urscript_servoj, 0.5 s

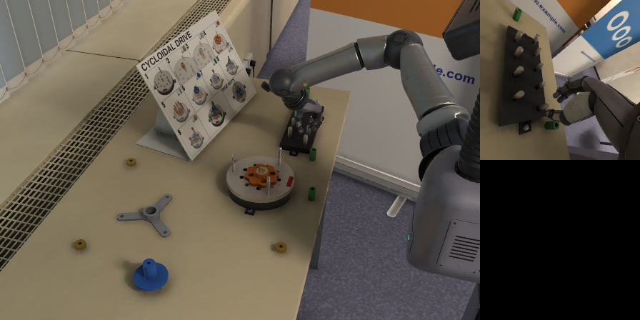R joints 135 60 21 90 94 96 -30, 405 -447 75, 0 0 -100, -70 -71 0, 23, tips 13 21 105, 20 57 105, 5 58 106, -8 34 56. Torso joints 755. Base. Camera 228 773 903, 23 -76 -61, -96 -29 0
servoj([2.3645, 1.0390, 0.3738, 1.5657, 1.6352, 1.6823, -0.5284])
rq_move(181)
set_thumb([0.013, 0.021, 0.105])
set_index([0.020, 0.057, 0.105])
set_middle([0.005, 0.058, 0.106])
set_ring([-0.008, 0.034, 0.056])
set_torso([0.755])
set_base([0.000, 0.000, 0.0000])

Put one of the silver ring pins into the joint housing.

servoj([2.2745, 1.0205, 0.3836, 1.5467, 1.6378, 1.6129, -0.5026])
set_index([0.019, 0.057, 0.105])
set_middle([0.006, 0.058, 0.105])
set_ring([-0.008, 0.034, 0.055])
set_base([0.000, 0.000, -0.0005])
